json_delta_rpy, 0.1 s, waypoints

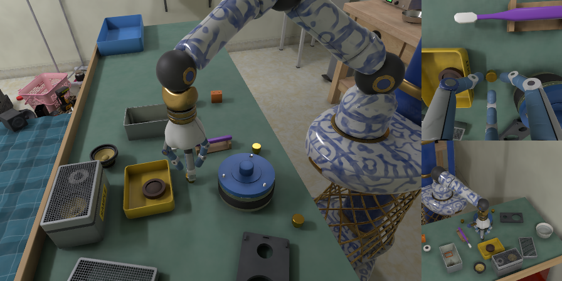R 589 8 931, 0 2 -100, -78 63 1, 35, tips 0 -25 147, 22 13 147, -22 13 147. Base. Camera 684 469 1413, -24 -72 -65, -94 35 -4

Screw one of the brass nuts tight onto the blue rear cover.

{"arm": {"position": {"x": -0.1, "y": -0.9, "z": -19.3}, "rotation": {"roll": -0.1, "pitch": 0.1, "yaw": -0.4}, "index": {"index_x": -0.6, "index_y": 0.3, "index_z": -0.6}, "middle": {"middle_x": -0.2, "middle_y": 0.0, "middle_z": 0.0}}, "base": {"forward": -0.7, "left": -0.2, "turn_left": 0.0}}
